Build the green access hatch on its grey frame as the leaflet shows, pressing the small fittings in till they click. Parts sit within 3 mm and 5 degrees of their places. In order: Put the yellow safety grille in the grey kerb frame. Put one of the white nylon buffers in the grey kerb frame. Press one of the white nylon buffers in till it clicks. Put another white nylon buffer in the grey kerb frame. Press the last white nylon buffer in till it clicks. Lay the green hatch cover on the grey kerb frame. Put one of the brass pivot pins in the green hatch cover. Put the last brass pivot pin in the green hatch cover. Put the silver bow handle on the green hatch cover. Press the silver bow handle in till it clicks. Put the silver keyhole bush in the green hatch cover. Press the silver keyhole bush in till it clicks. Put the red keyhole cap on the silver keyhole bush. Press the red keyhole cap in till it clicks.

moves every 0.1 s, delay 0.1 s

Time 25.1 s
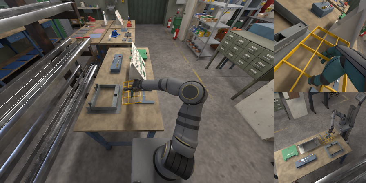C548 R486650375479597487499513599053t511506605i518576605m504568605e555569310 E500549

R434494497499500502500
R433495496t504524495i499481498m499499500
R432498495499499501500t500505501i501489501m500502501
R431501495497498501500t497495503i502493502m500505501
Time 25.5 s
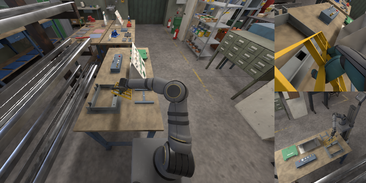C548 R464647375477596486500514599031t516523602i515571603m504562604e541574316 E500549

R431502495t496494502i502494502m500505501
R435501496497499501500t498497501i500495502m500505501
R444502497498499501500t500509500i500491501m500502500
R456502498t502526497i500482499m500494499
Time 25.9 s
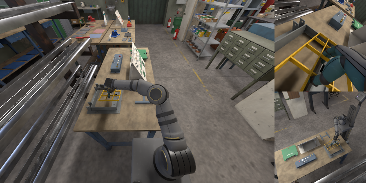C548 R442648373477596484499516599053t512506604i517575605m503569605e523583318 E500549

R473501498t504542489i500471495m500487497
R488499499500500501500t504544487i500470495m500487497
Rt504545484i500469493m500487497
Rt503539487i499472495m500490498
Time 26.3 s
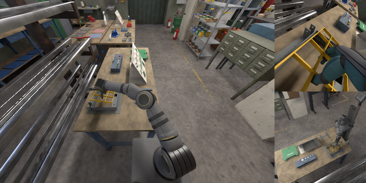C548 R430649372476596482499518598043t513512604i518571604m503564604e513590317 E500549

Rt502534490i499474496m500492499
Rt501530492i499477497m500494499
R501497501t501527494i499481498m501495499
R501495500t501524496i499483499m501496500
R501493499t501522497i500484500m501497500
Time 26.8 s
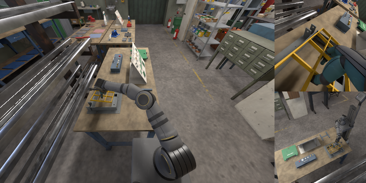C548 R430649372476595482499518598043t513512603i518570604m503564604e512590317 E500549

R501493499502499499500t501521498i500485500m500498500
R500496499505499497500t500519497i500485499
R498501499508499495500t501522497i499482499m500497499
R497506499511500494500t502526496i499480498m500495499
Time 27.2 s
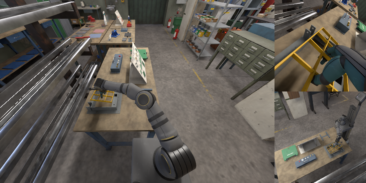C548 R430648372477596483499517599045t512511604i518572605m504565605e512589316 E500549

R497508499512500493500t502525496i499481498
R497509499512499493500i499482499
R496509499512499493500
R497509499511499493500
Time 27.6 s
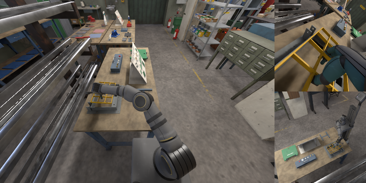C548 R429651372484599495499505600044t512511604i518571604m504565604e509589314 E500549

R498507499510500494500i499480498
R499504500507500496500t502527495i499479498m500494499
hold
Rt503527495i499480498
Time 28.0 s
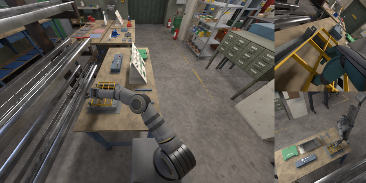C548 R427654372491599505498495600044t512511604i518571605m504564604e505591312 E500549

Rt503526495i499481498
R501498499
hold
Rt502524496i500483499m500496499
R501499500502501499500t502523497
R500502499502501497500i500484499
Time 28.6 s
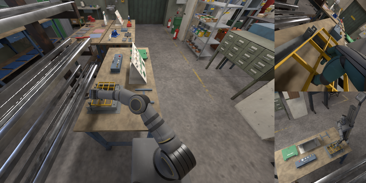C548 R427654372492599506498493600044t513511603i518571604m503564604e505591312 E500549

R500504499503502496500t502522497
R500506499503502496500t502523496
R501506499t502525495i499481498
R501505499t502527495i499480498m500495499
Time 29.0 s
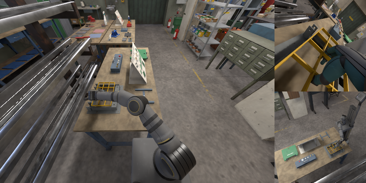C548 R427656372495600509500491600044t513511604i518571605m503564604e502593311 E500549

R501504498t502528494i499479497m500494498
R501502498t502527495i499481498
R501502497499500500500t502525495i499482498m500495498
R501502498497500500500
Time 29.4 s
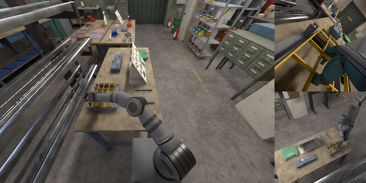C548 R427658372496599510500490600043t512511603i518570604m503564604e502594311 E500549

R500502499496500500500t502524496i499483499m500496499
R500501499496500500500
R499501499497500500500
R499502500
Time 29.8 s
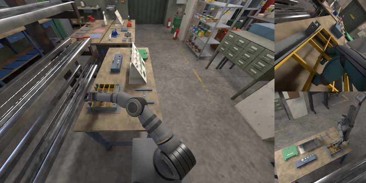C548 R427660371496600505500495600043t512512603i518571604m503564603e501595311 E500549

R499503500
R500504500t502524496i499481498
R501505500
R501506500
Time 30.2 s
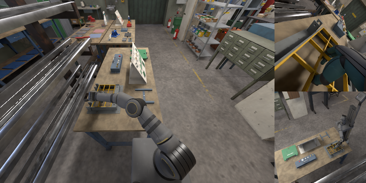C548 R427662371496600504501496600043t512512603i517571604m503564603e500597311 E500549

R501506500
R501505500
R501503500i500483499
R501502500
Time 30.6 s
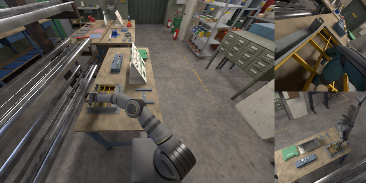C548 R427664371496600504501497600043t512512603i517571604m503564603e500598311 E500549

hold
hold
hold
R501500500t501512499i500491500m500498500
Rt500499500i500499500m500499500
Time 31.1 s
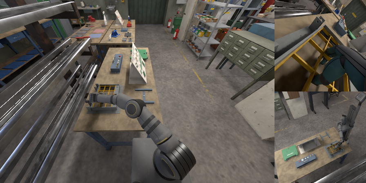C548 R426665371496600504501496600043t512512603i518571604m503564603e500599311 E500549

Ri500501500m500501500
Rt500498500i500501500m500502500
Rt500498500i500502500m500502500
Rt500498500i500502500m500502500
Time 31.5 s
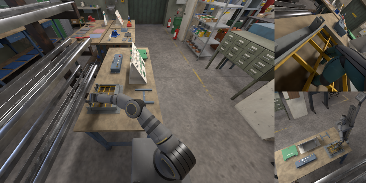C548 R426665372496600504501496600047t513510603i518573604m503566604e500599311 E500549

Rt500491501i500507501m500511501
Rt500483501i500514500m500519501
Rt500480499i500515498m500523499
Rt500483497i500507499m500513500
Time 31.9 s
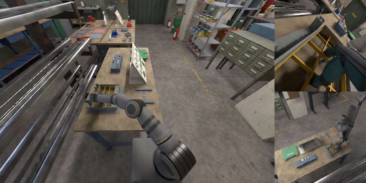C548 R426665372496600504501496600064t513503604i518582605m503576605e500599311 E500549

Rt501489496i500499500m500503500
Rt500495498i500497501m500497501
R502499500t500504502i500498501
Rt500507503i500499500
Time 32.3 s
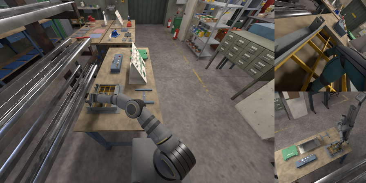C548 R426665372497600504501496600081t513486601i518587605m503588605e500599311 E500549

R504497500t500507503
R504495500
R505490500t500503501
R504486500
